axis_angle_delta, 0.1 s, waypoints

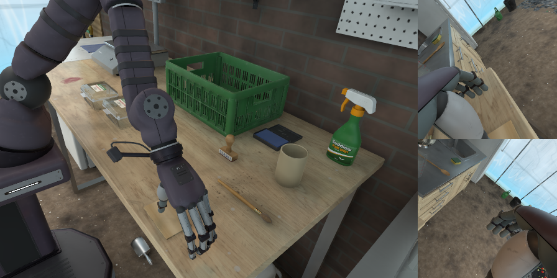R 483 82 461, 0 0 -100, 100 0 0, 114, tips 15 -24 137, 21 109 141, 4 109 141, -13 110 136, -28 111 118. L 546 336 34, 1 0 -100, -100 4 -1, 114, tips 15 24 137, 21 -109 141, 4 -109 140, -13 -110 136, -28 -111 118. Camera 858 134 494, -63 56 -54, 63 77 5

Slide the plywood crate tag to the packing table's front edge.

right position: 0.1 0.0 0.0; rotation: 0.72 -0.64 0.28 0.1
left position: -1.2 0.2 0.8; middle: 0.0 0.0 0.0
